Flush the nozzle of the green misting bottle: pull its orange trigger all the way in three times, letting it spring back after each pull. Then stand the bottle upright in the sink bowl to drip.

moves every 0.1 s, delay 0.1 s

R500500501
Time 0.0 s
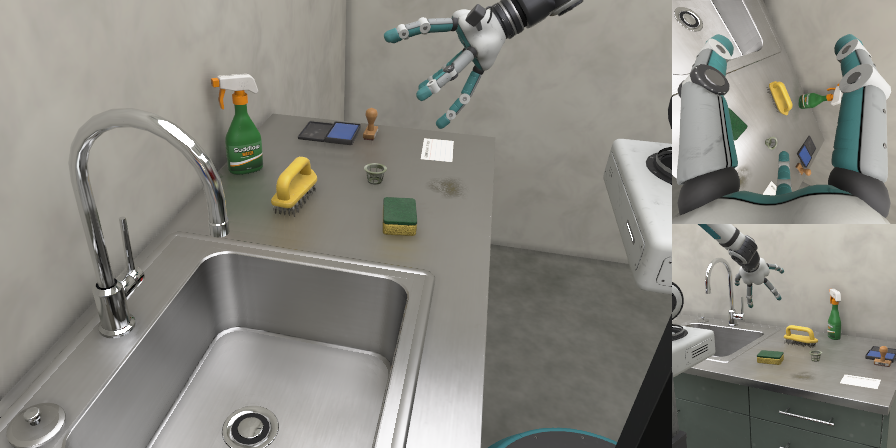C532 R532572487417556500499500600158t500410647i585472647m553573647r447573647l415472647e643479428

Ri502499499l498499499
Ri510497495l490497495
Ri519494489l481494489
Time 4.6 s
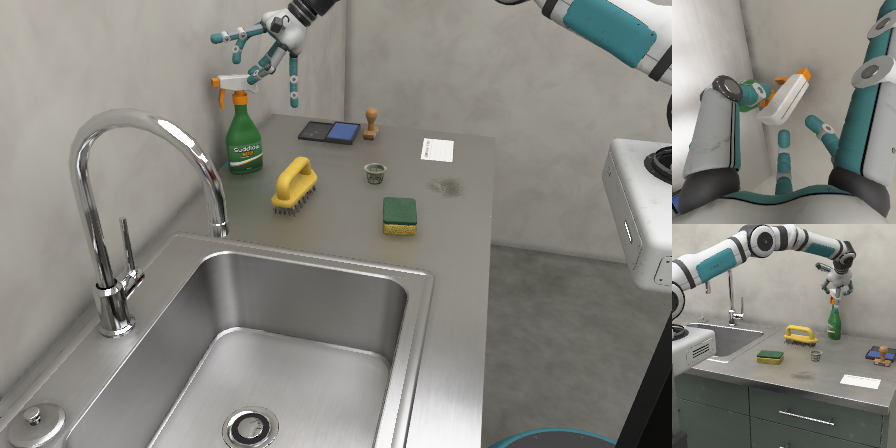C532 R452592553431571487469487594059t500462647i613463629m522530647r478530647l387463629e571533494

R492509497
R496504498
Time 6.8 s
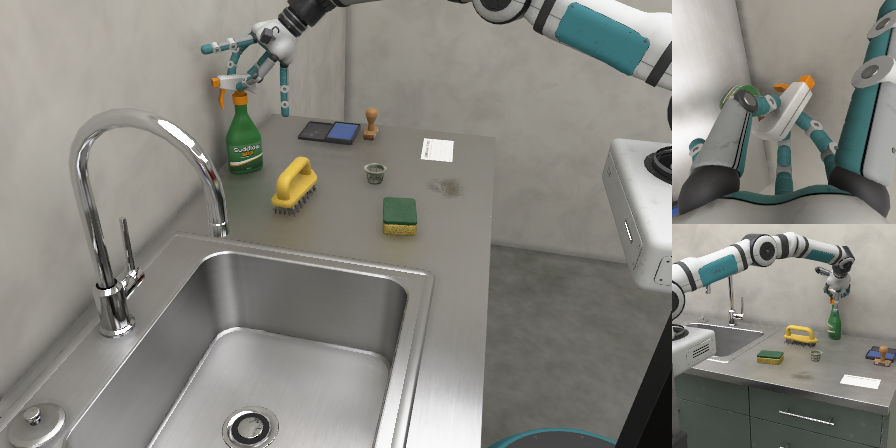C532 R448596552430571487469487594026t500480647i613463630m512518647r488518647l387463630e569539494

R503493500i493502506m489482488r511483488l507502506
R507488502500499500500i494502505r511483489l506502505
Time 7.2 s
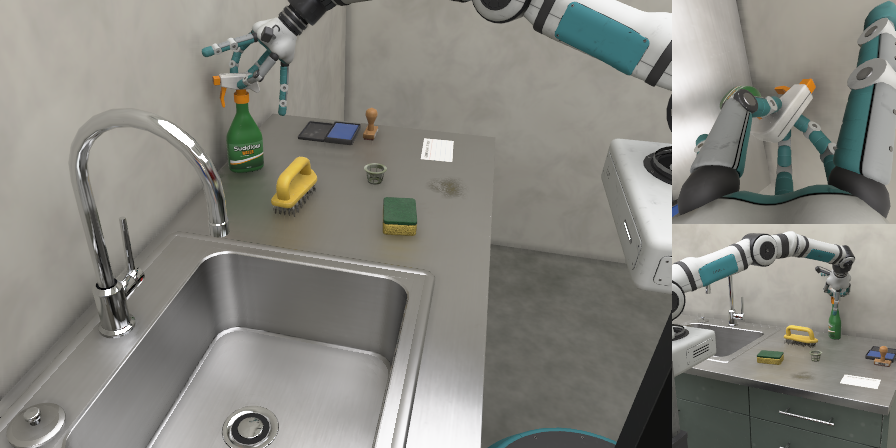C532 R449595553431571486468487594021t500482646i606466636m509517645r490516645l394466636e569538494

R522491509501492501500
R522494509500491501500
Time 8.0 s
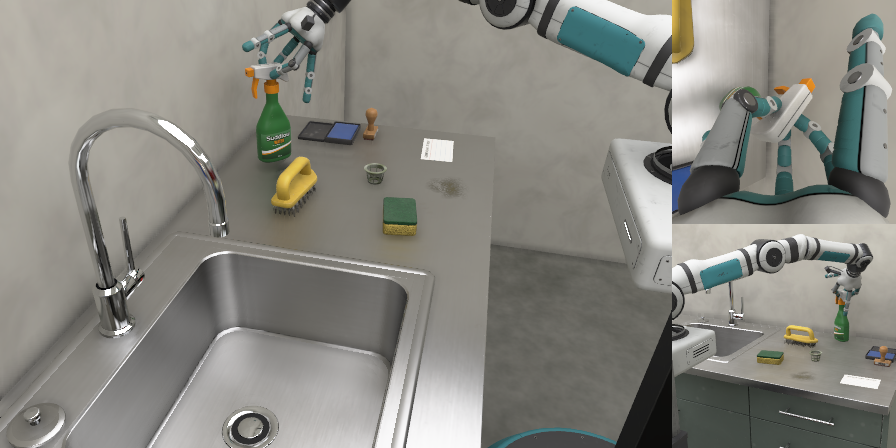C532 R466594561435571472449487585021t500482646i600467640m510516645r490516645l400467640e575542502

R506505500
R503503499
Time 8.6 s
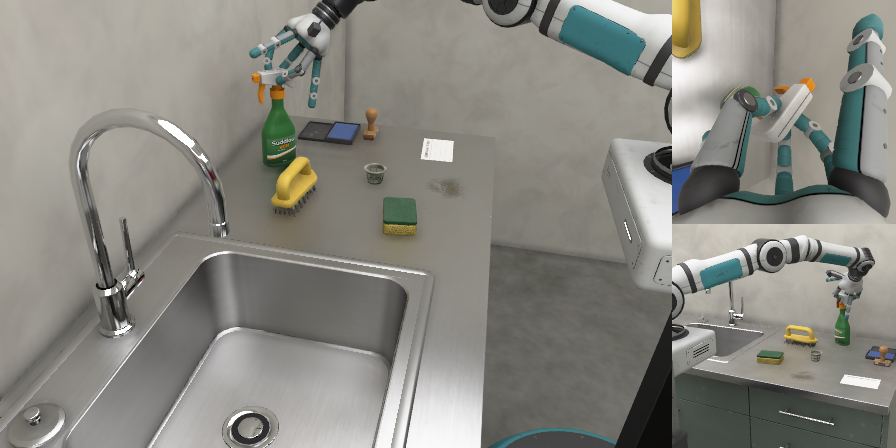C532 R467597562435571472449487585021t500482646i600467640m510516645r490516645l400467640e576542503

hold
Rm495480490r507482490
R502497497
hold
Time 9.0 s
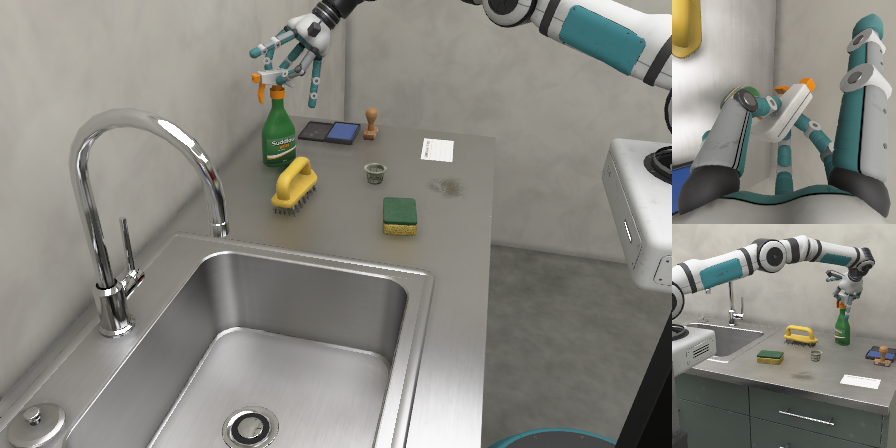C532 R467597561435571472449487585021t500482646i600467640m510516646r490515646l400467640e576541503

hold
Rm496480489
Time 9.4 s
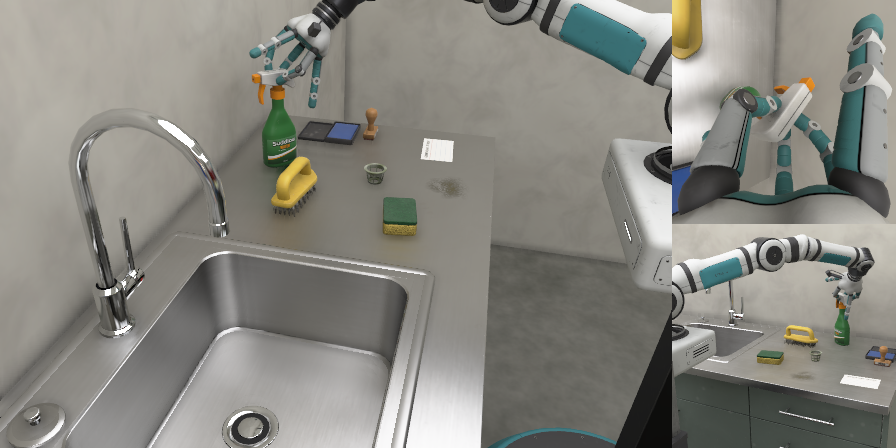C532 R467597561435571472449487585021t500481646i600467640m510515646r490515646l400467640e576541502

Rt500507497m499495498r502495498
Rt500499500m500501500r499500500
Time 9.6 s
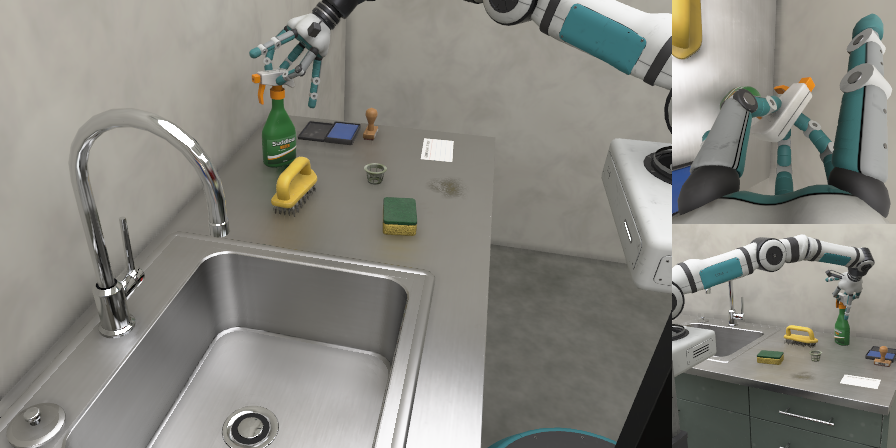C532 R467597561435571472449487585021t500481646i600467640m510516646r490515646l400467640e576542503

Rr499500500
Rm501500500r499501500
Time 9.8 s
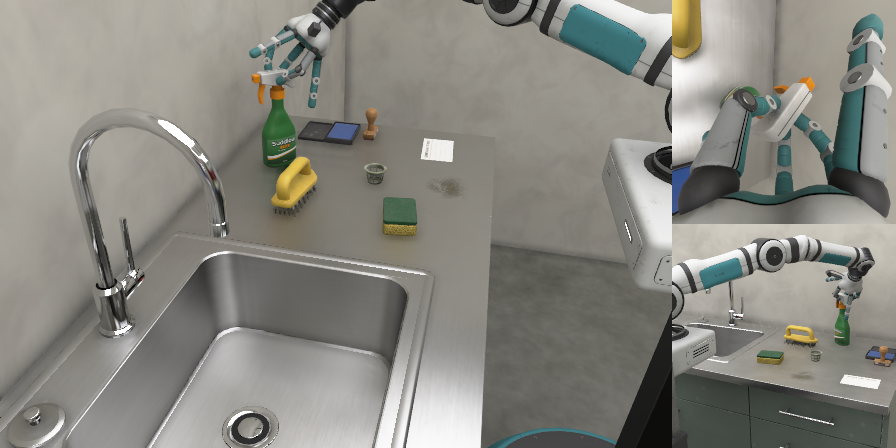C532 R467596561435571472449487585024t500479647i600467640m510517646r489516646l400467640e576542503

Rt500500499m501500499
Rt500498499m502502499r498502499
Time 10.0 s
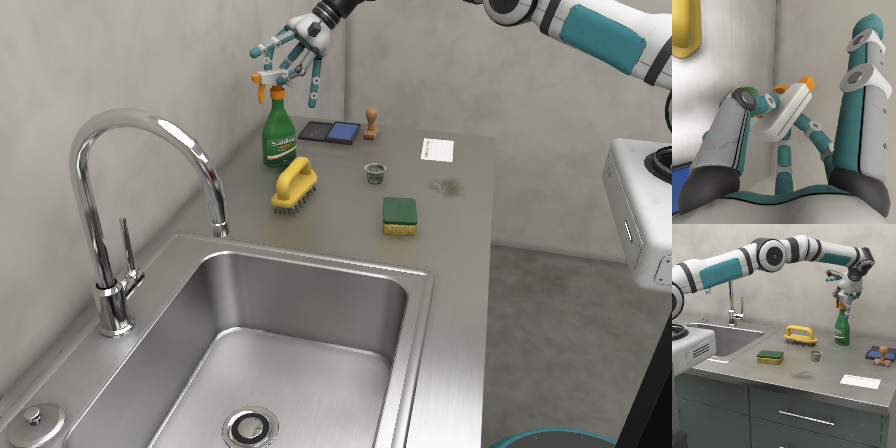C532 R467597561435571472449487585026t500478646i600467640m511518646r489517646l400467640e576542503

Rt500493500i504499497m506506500r495506500l496499497
Rt500489500i507498495m509510501r492509500l493498495
Ri510497492m507508501l490497492
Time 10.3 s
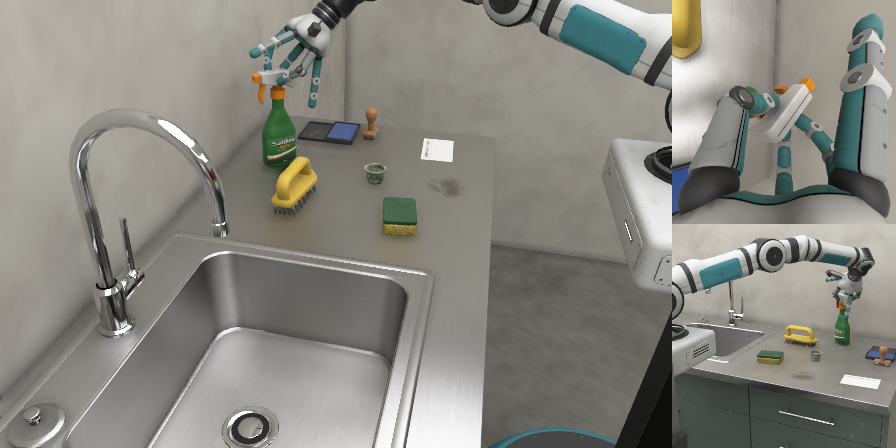C532 R467597561435571472449487585033t500475646i601467639m513521646r486520646l399467639e576542503

Ri509497492m505505500l491497492
hold
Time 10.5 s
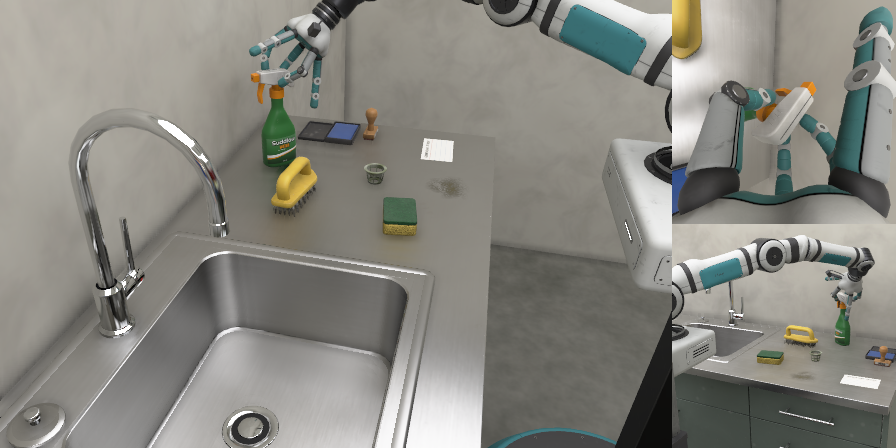C532 R467597561435571472449487585047t500468646i607465635m518526646r482525646l393465635e576542503

R502497498t500498500i504499496m502501500r499502500l496499496
R504489499501501499500t500495500i503499497m503504500r497505500l497499497
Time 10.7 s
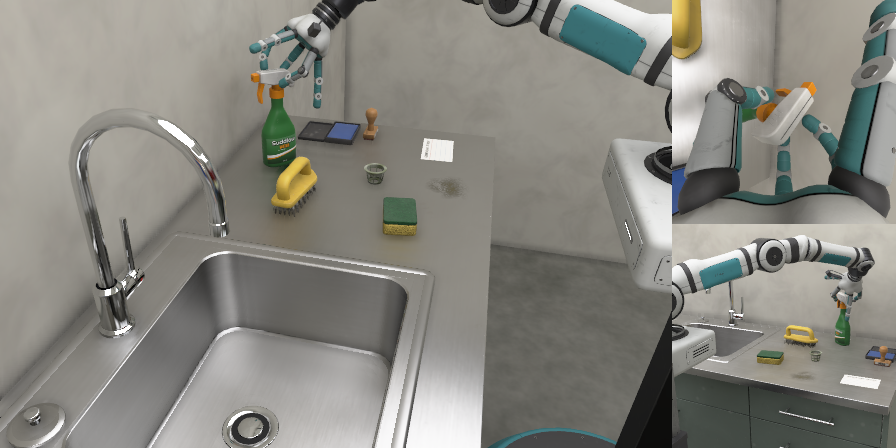C532 R467597561435571472449487585049t500467646i610464632m519527646r481526646l390464632e576542503

R506481500502503498500t500492500m505506500r495507500
R505482500504507496500t500489500m506508500r494509500
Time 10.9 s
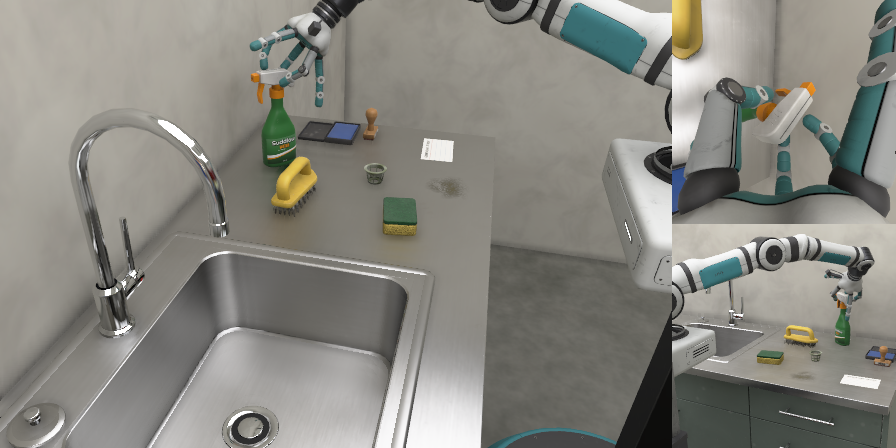C532 R468595561435571473450487585052t500466646i611464630m520528646r480527646l389464630e576540502

R504487499506511493500t500489500m507509500r493510500
R503489498508513492500t500488500m507510500r493510500
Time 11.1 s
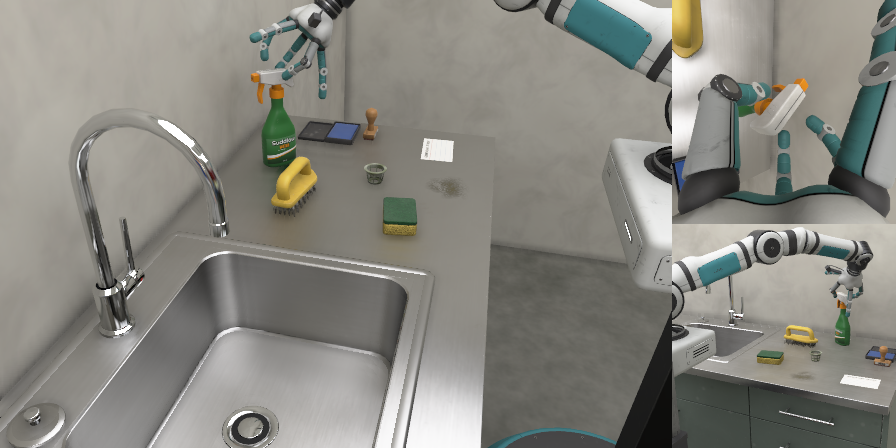C532 R469591562436574478454486587064t500460646i612464629m523532646r477532646l388464629e577534500

R503489497509513492500t500489500m507510500r493510500
R503489498508514492500t500488500m507510500r493510500
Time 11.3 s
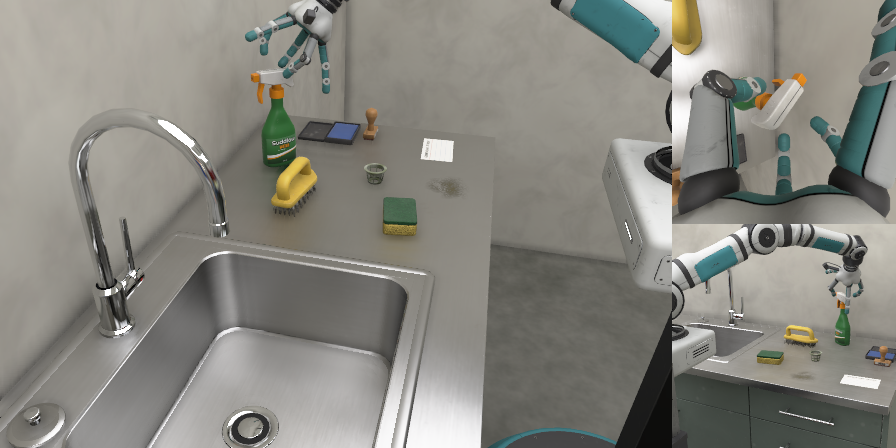C532 R469589562439578488461483591078t500453646i612463629m527537646r473538646l388463629e578526496

R503489498508514492500t500489500m507510500r493510500
R503490499509514493500t500488500m507510500r492510500
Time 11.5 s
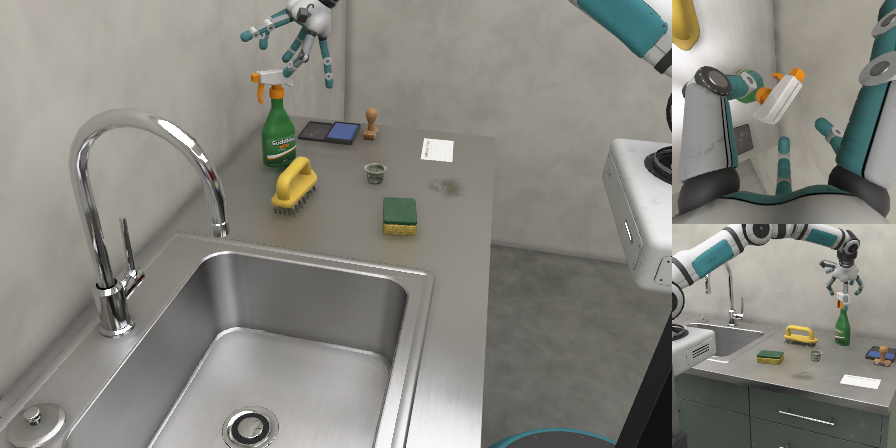C532 R470587562443582499470480593091t500446646i612463629m531543646r469543646l388463629e578520492

R503490498509514493500
R503490499509514494500
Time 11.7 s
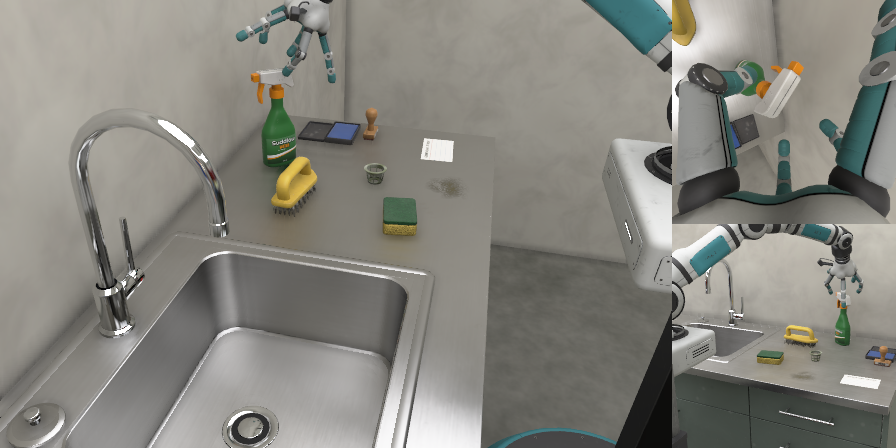C532 R471585563449585513481474595109t500437646i612463629m536550646r463550646l388463629e578515486

R503490499507515495500m502502500
R502493499497524501500
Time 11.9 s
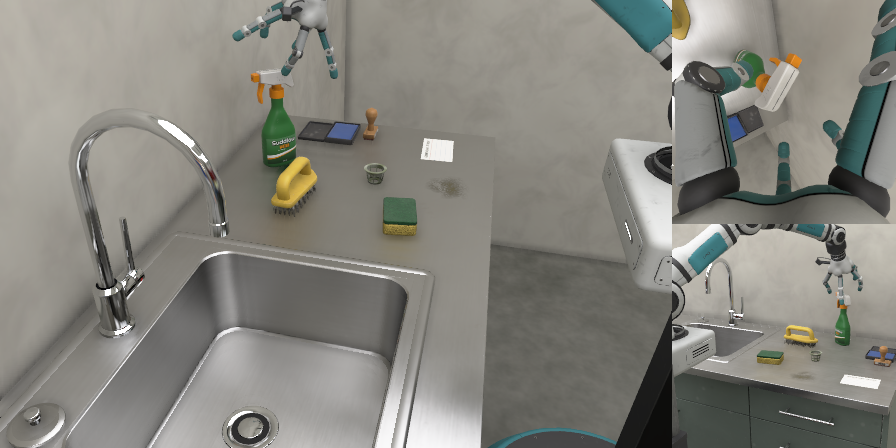C532 R471584563454586522487469594114t500434646i612463629m538552646r462552646l388463629e578513485

R501497499487533509500
R501500500482537512500
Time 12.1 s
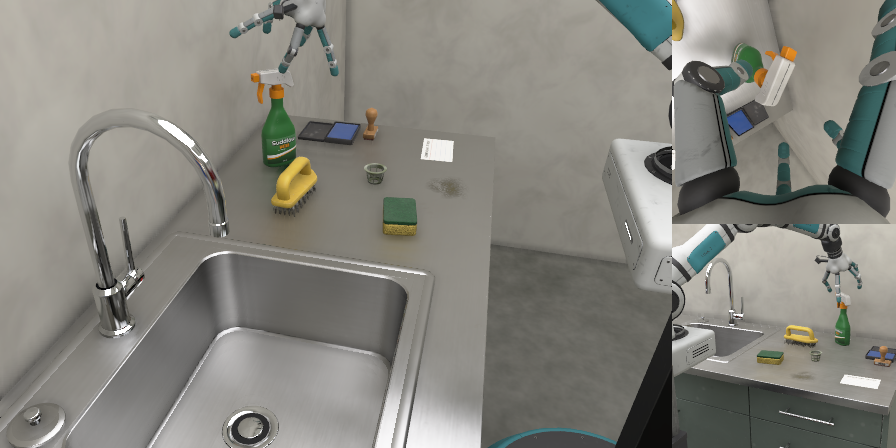C532 R471582563458586529510473596116t500434646i612463629m539553646r461553646l388463629e577512482

R502499500481538512500
R501499499482538513500
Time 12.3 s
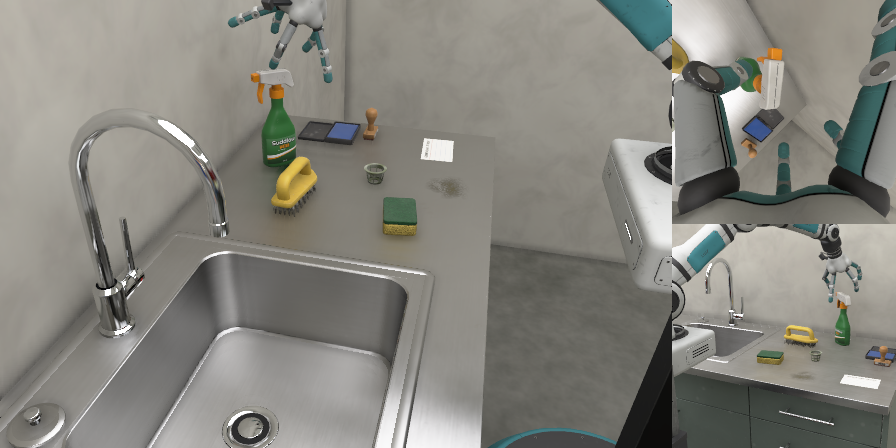C532 R472582563458586528539489592116t500434646i612463629m539553646r461553646l388463629e577512483

R501500497484537512500
R501506486493529506500
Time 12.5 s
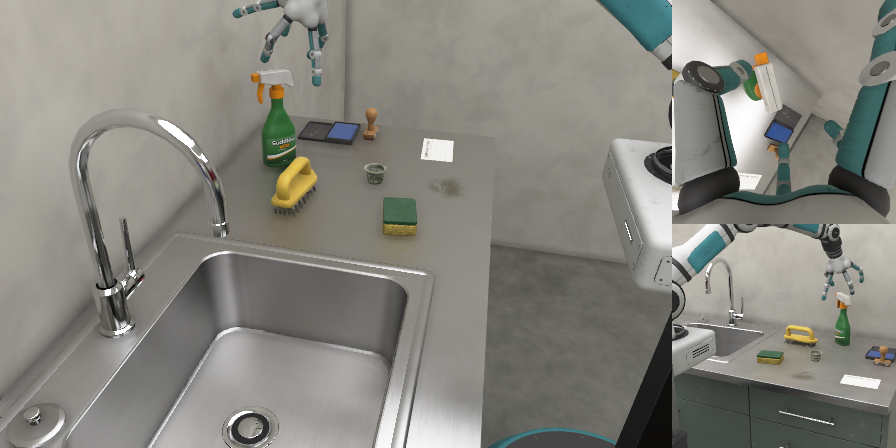C532 R471582563458586529563505577116t500434646i612463629m539553646r461553646l388463629e577512482

R500512475504519499500
R499518472510515496500
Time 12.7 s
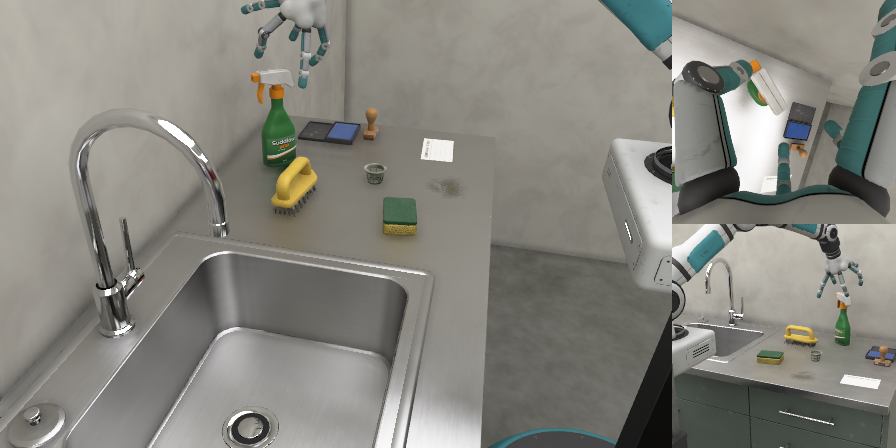C532 R472584559462586534577509563116t500434646i612463629m539553646r461553646l388463629e577509478

R498522477511515496500
R497526489510515496500
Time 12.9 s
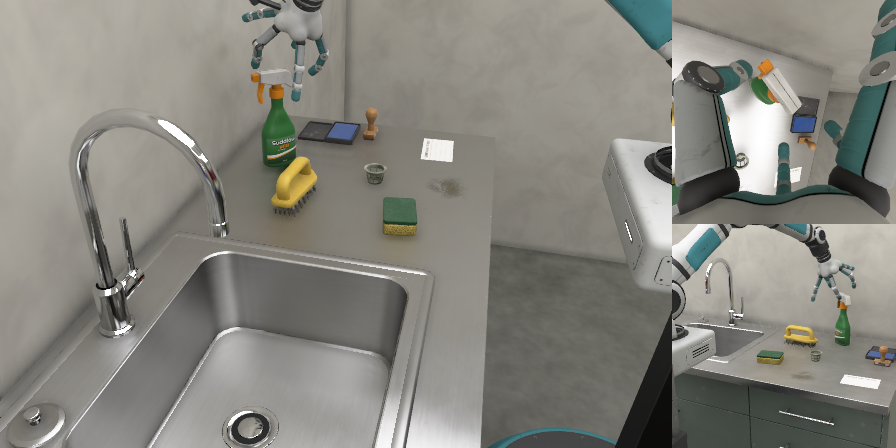C532 R471587555467584542582503557116t500434646i612463629m539553646r461553646l388463629e576509475

R496528501510514497500
R497526508509512498500
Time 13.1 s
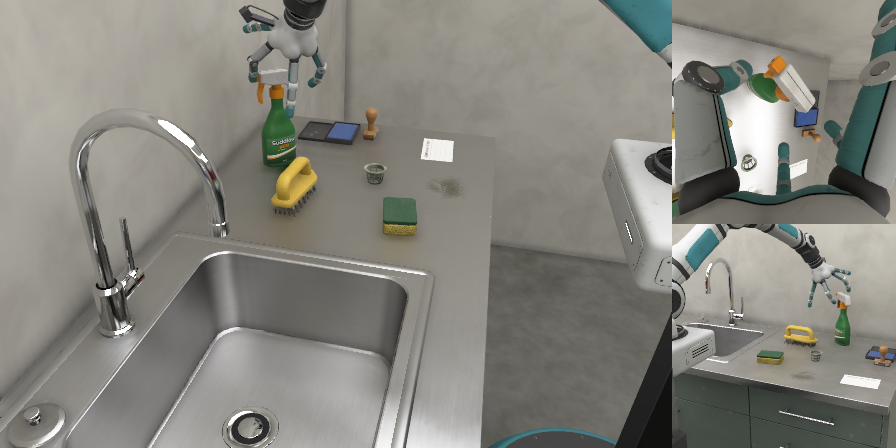C532 R471593552475582552588497548116t500434646i612463629m539553646r461553646l388463629e572511473

R498522511508510498500
R499518511505506499500
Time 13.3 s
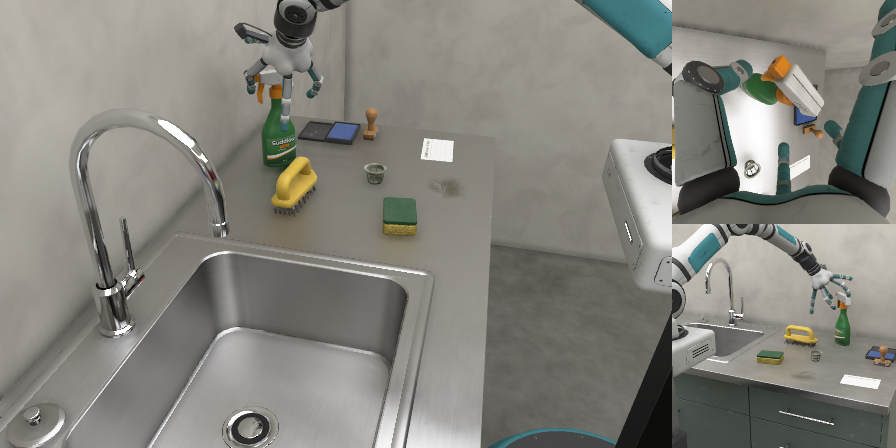C532 R470600555483578560592492537116t500434646i612463629m539553646r461553646l388463629e566519473

R500516509
R501508506
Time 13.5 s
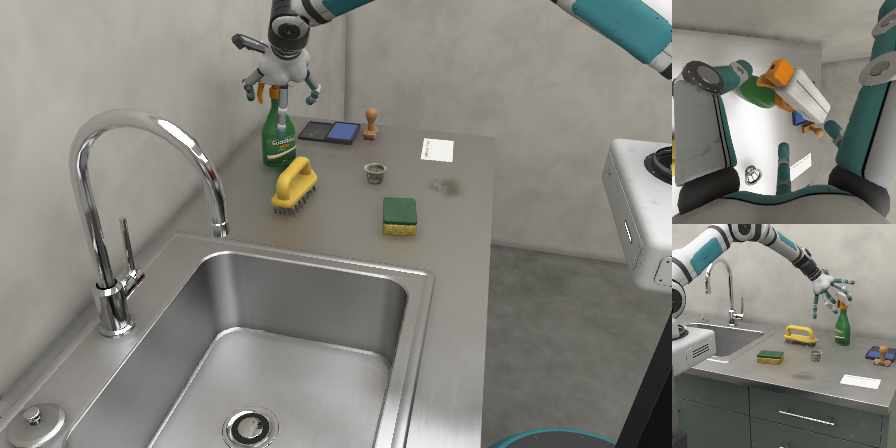C532 R469604557485576563594490534116t500434646i612463629m539553646r461553646l388463629e564522474

R501502502500500500500
hold
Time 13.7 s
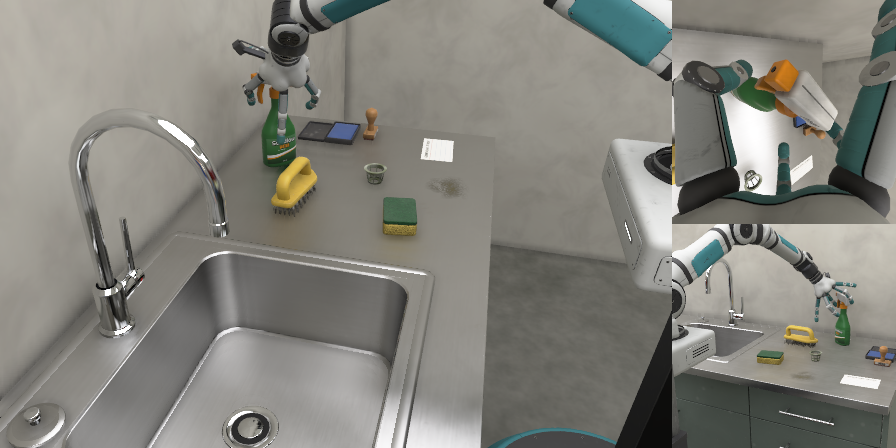C532 R469606558485576563594490534116t500434646i612463629m539553646r461553646l388463629e564523474

hold
hold
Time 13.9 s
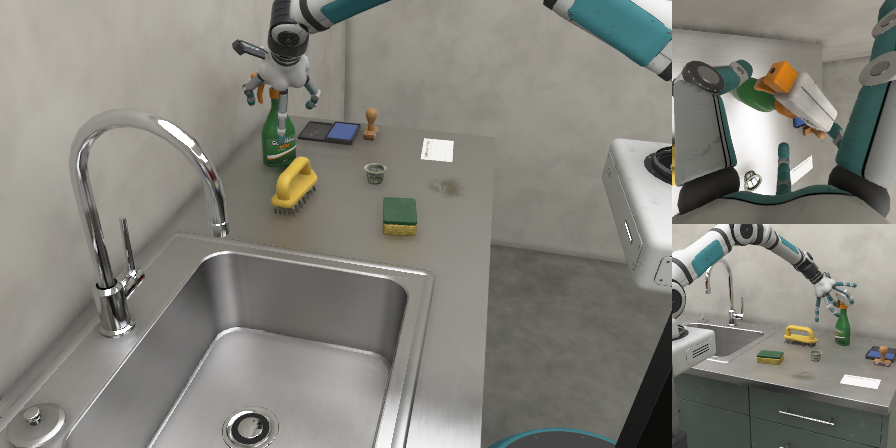C532 R469606558485576563594490534116t500434646i612463629m539553646r461553646l388463629e564523474

hold
R502499501
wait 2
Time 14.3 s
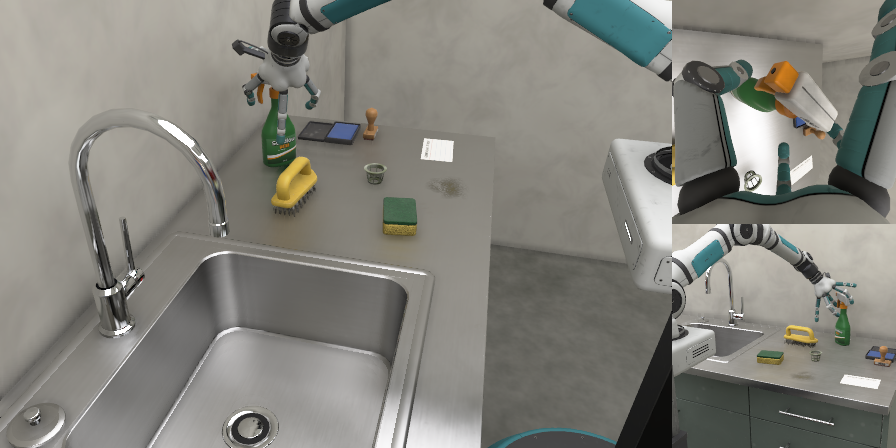C532 R469606558485576563594490534116t500434646i612463629m539553646r461553646l388463629e564523475

R501499500
hold
Rt500503500m498498500r502498500
R500499499t500507500m496496500r504495500
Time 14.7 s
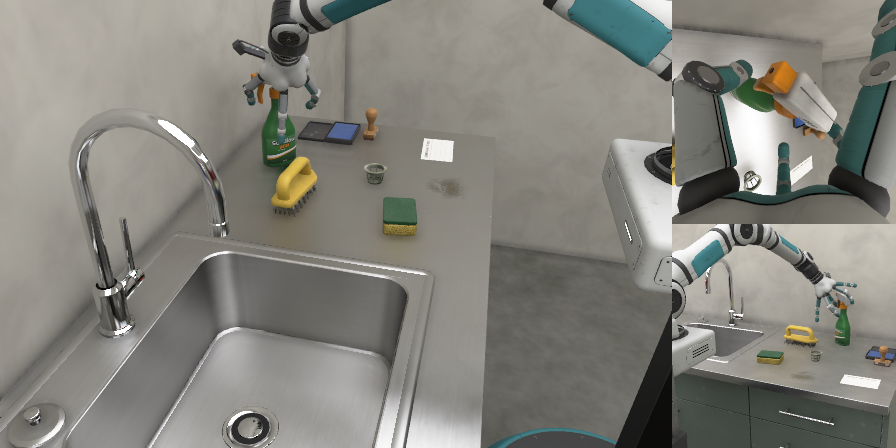C532 R469606558485576563594490534116t500434646i612463629m539553646r461553646l388463629e564523475

R499499499t500510500m494493500r506493500
R499499499t500510500m494491500r507491500
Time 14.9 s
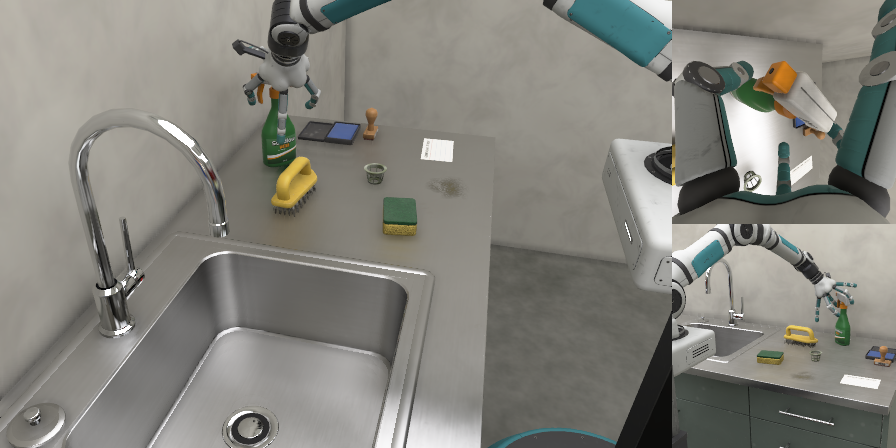C532 R469606558485576563594490534109t500438646i612463629m537551646r463550646l388463629e563523475

Rt500507500m493490500r507491500
Rt500507500m493490500r507490500
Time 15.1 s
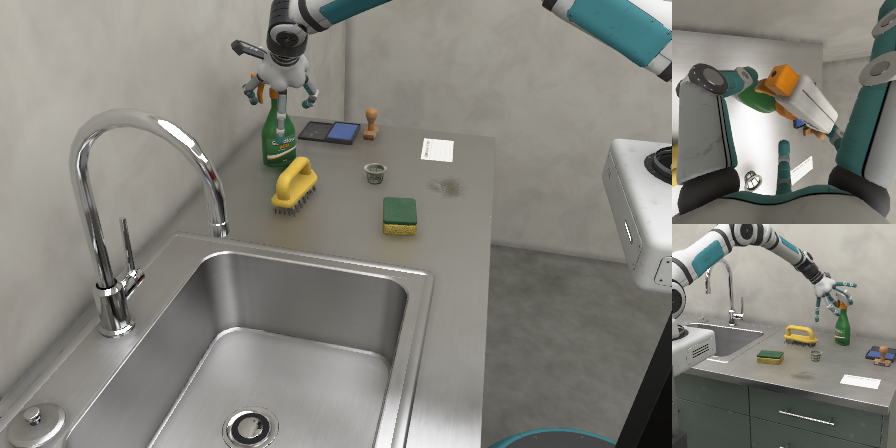C532 R469606558485576563594490534099t500443646i612463629m534547646r466547646l388463629e563524475

Rt500508500m493490500r507490500
Rt500499500m501501500r507491500
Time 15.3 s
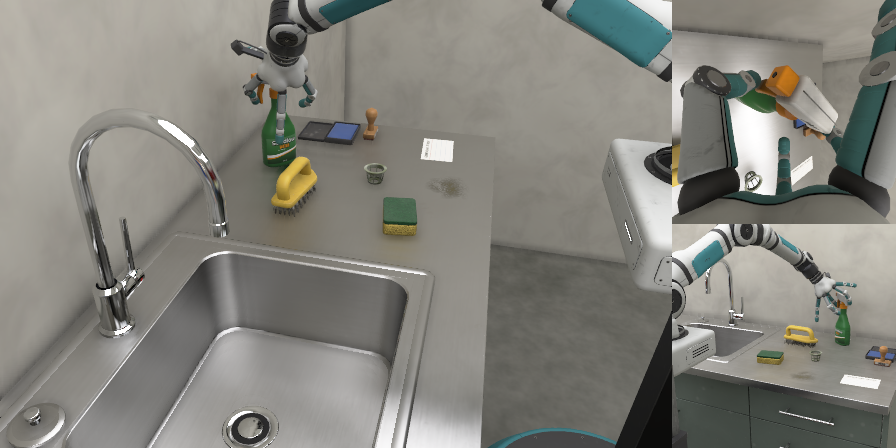C532 R468606558485576563594490534089t500446646i612463629m531543647r470541646l388463629e563524475

Rr507491500
Rt500505499m497496499r501498500
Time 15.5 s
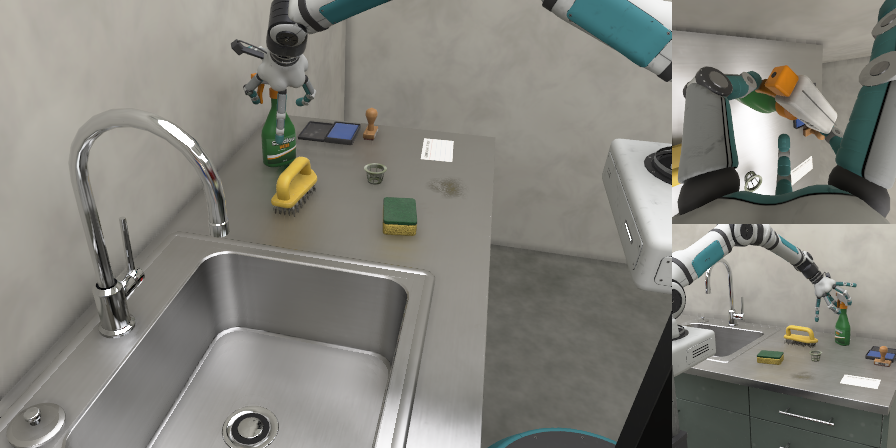C532 R468606558485576563594490534084t500446647i612463629m531543647r475535646l388463629e563524475

Rt500516497i497501503m491487497r504494497l503501503
Rt500526494i495502505m486480495r508488495l505502505
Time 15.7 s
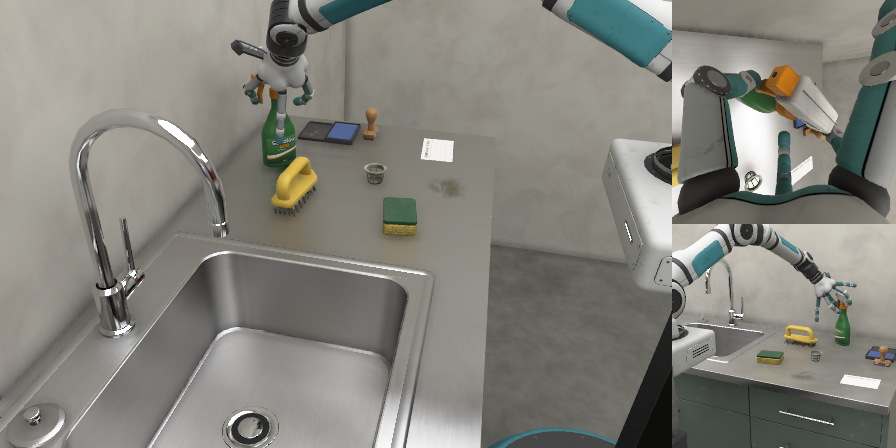C532 R468606558485576563594490534082t500446646i612463629m531543647r477532646l388463629e563524475

Rt500527492i494502505m485478493r510486493l506502505
Rt500525492i494502505m484475492r509488495l506502505
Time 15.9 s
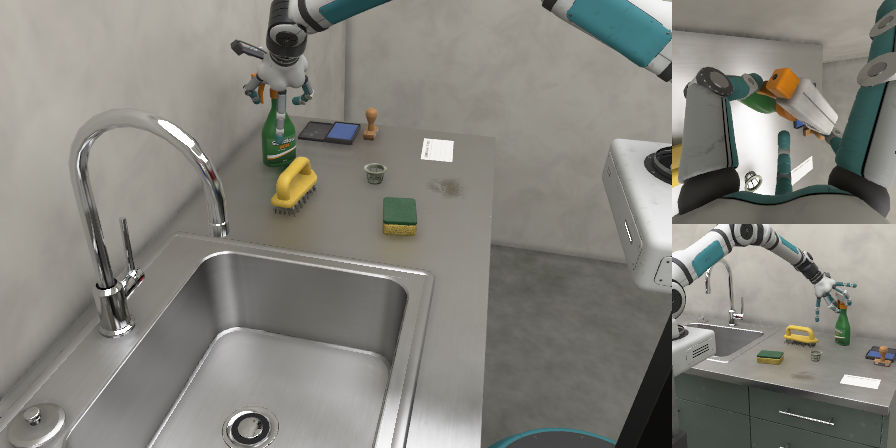C532 R469606558486576563594490534070t500454646i610464632m529543646r481526643l390464632e563524475

Rt500521493i494502505m483472491r506492497l506502505
Rt500519494i494502505m483472491r504495499l506502505
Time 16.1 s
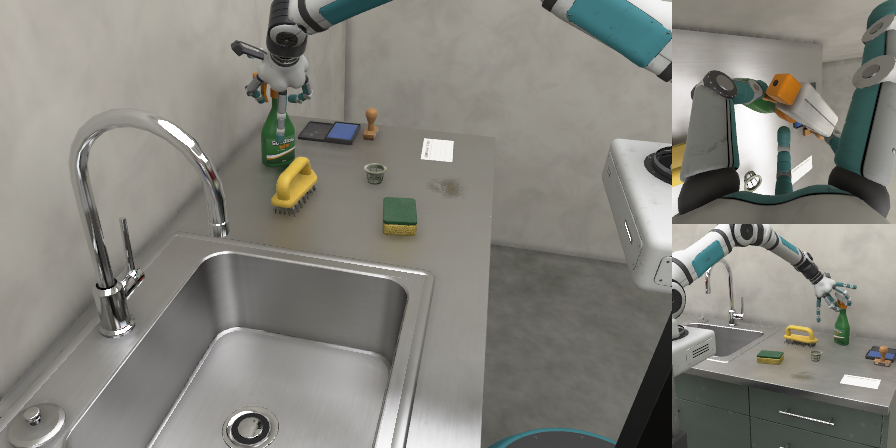C532 R469606558486576563593489534059t500460644i606466635m527541646r487518640l394466635e563524475

Rt500519494i494502504m484472491r503496499l506502504
Rt500515496i496501503m488479495r501498500l504501503
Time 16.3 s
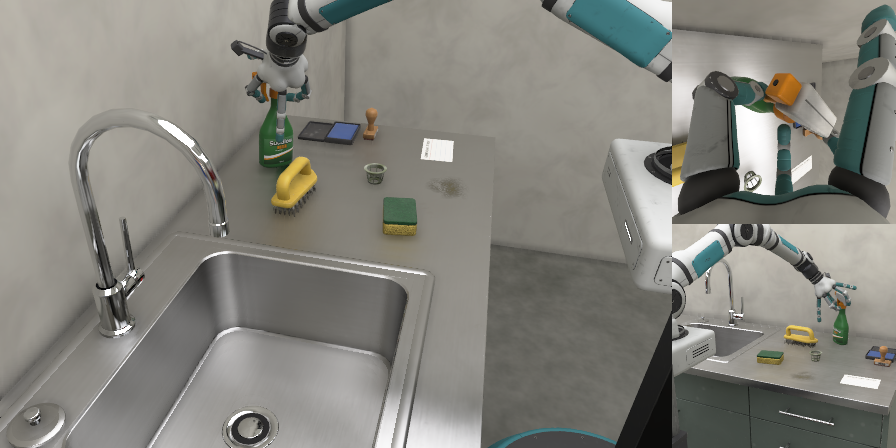C532 R468606558486576564593489534056t500460645i603467638m525541646r489515639l397467638e563524474

Rt500505498i501500499m497493499r499501500l499500499
Rt500500499i504499497m502500500r498503500l496499497
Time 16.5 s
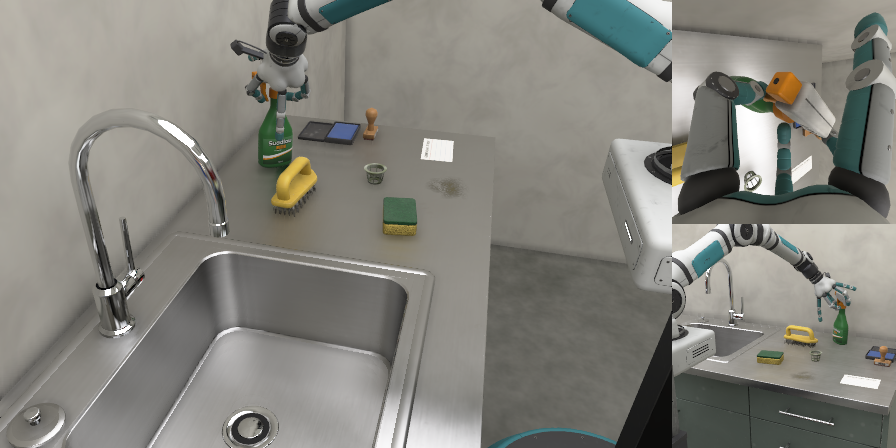C532 R468606558486576564593489534055t500459645i600468639m524541646r490514639l400468639e563524474

Rt500500499i504499497r498503500l496499497
Rt500502499m501498499
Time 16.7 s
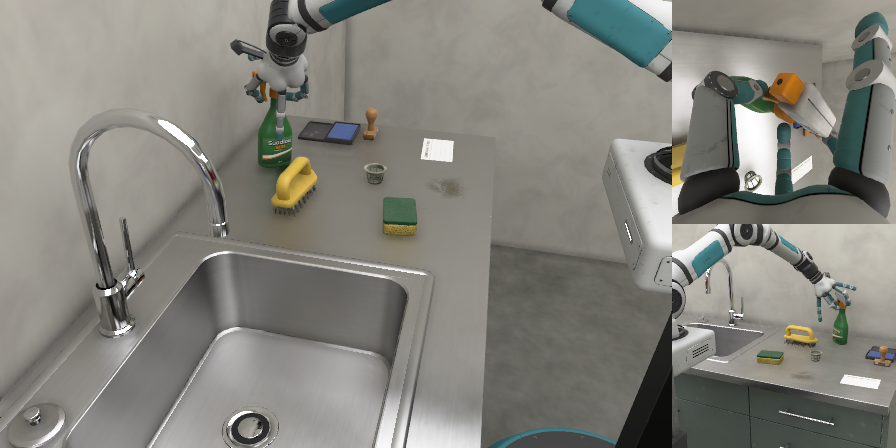C532 R468606558485576563593490534063t500455645i602467638m527546647r488516639l398467638e563524474

Rm500496499r498502501
Rt500503499m500496499r498503501
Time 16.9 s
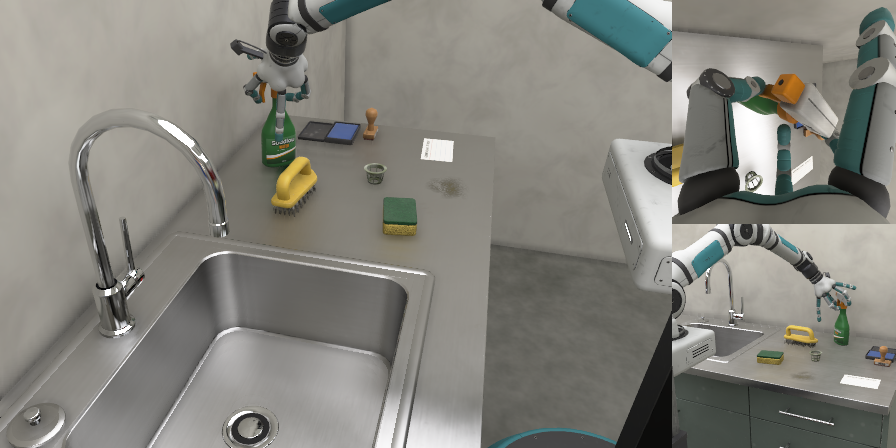C532 R468606558485576563594490534067t500453646i604466637m529548646r488517639l396466637e563524475

Rt500498500i503499498m503498500r492510504l497499498
Rt500493500i506498495m506500500r487518505l494498495
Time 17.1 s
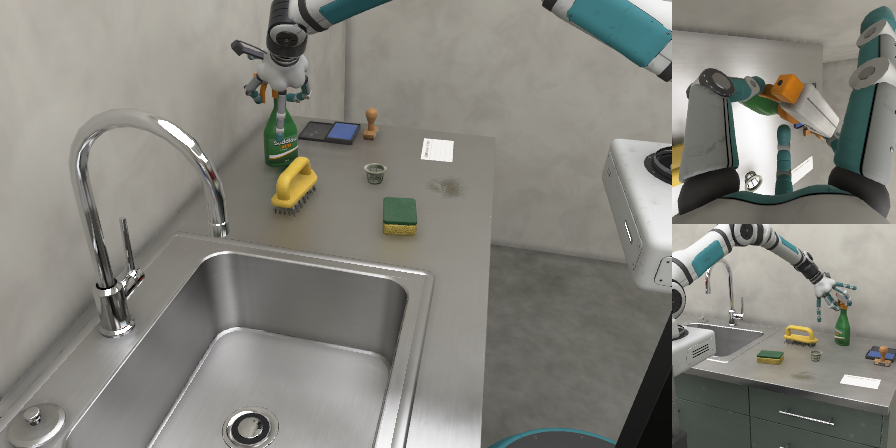C532 R468606558485576563594490534069t500452646i604466636m529548646r486518640l396466636e563524475

Rt500492501i506498495m507500501r485521506l494498495
Rt500492501i505498495r488517504l495498495
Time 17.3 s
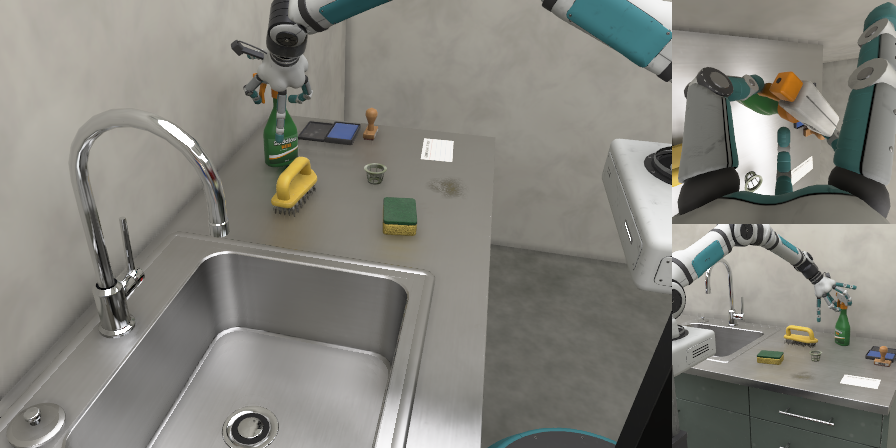C532 R468606558485576563594490534080t500449646i608465634m533547646r479528643l392465634e563524475

Rt500497501m501500500r492511502
Rt500501500i502499498l498499498
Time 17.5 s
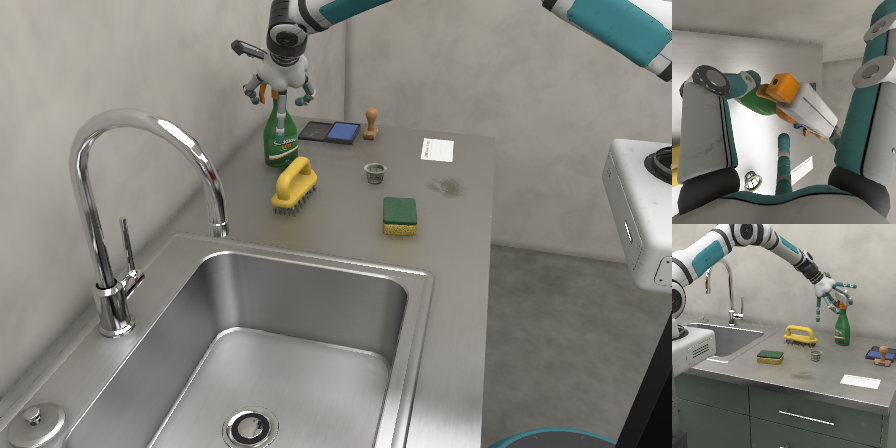C532 R469606558485576563594490534092t500445646i610464632m536548647r473537646l390464632e563524475

R503499499t500503500m498499500r498503500
R504499499t500501500i501500499r501498500l499500499
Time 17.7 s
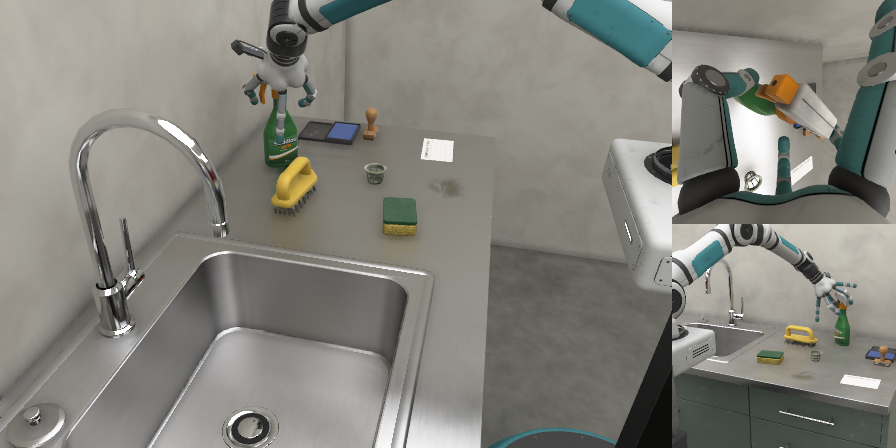C532 R469606558485576563594490534095t500444647i612464630m535547647r469542646l388464630e564523474

Rt500504500m497497500r504495500
Rt500507500m495494500r506492500
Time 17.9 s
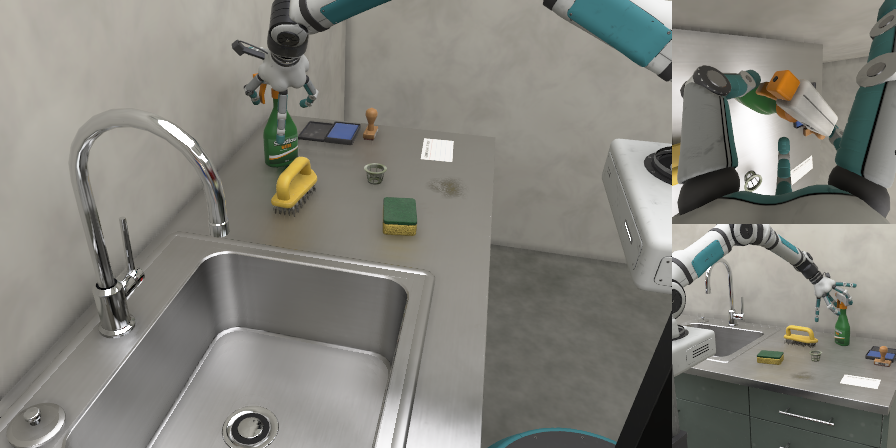C532 R469606558485576563593490534094t500445647i612464630m534547647r469542646l388464630e564523474

Rt500510500m494492500r507491500
Rt500499500m493490500r507491500
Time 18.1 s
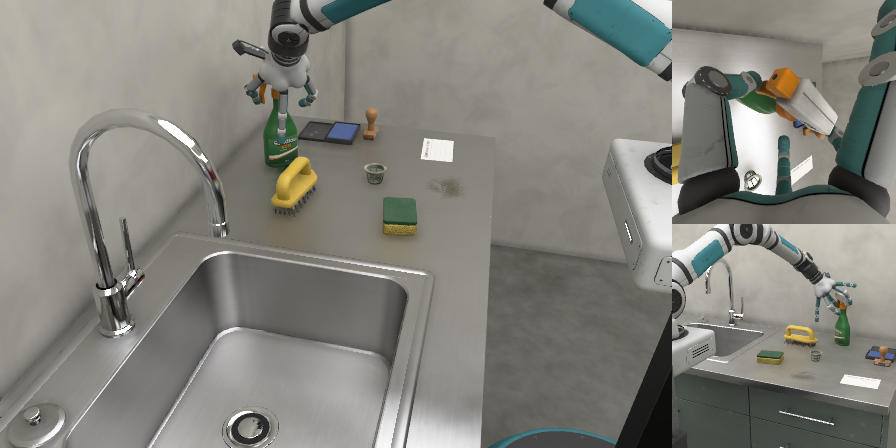C532 R469606558485576563594490534088t500448647i612464629m533545647r472539646l388464629e564523474

Rt500504499m498497499r501498499
Rt500515496i497501503m493489497r505494497l503501503
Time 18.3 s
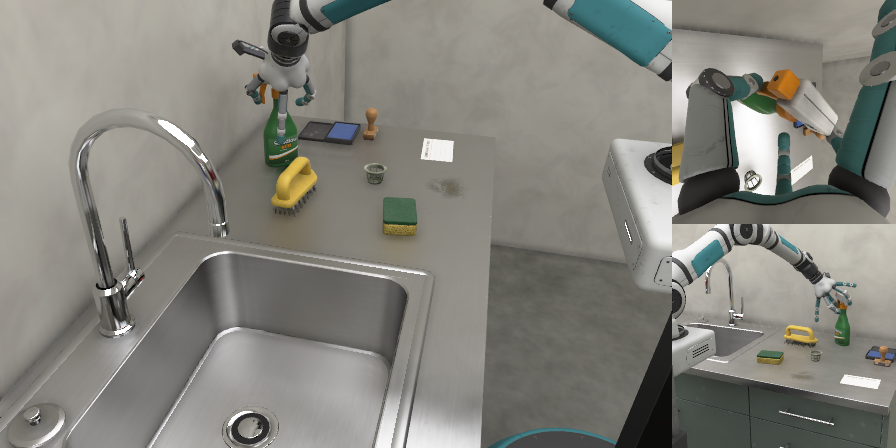C532 R469606558485576563593490534082t500449647i612464629m531544647r476533646l388464629e564523474

Rt500527492i495501504m489484495r508488494l505501504
Rt500528492i494502505m487480495r510486494l506502505
